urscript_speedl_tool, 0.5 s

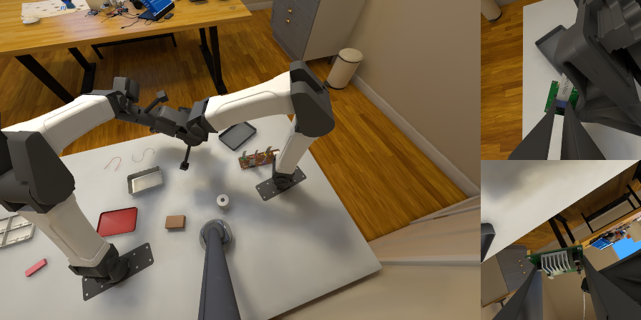R -174 505 415, -22 55 81, -96 -28 -6, 49. L -197 471 435, 70 66 27, 4 35 -94, 12. Camera 629, 0 86 51, 100 0 0

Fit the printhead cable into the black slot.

speedl(in_tool([0.000, 0.003, 0.000, -0.01, 0.00, 0.02]), a=5) # right
rq_move(123) # right
speedl(in_tool([-0.003, 0.000, 0.001, 0.00, -0.02, 0.01]), a=5) # left
rq_move(225) # left
